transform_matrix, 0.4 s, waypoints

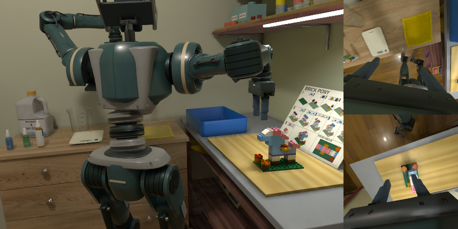R 102 -454 232, -1 -1 -100, 91 42 -1, 56. L 380 260 402, 0 0 -100, 0 -100 0, 110. Base. Camera -897 -471 465, 92 32 -23, 32 -95 -4
right matrix: -0.420 0.908 -0.009 0.102 0.908 0.420 -0.010 -0.454 -0.005 -0.012 -1.000 0.232; gripper: 0.056
left matrix: 1.000 0.001 0.000 0.380 0.001 -1.000 0.000 0.260 0.000 0.000 -1.000 0.402; gripper: 0.110
base: 0.000 0.000 0.000

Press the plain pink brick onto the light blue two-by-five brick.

done
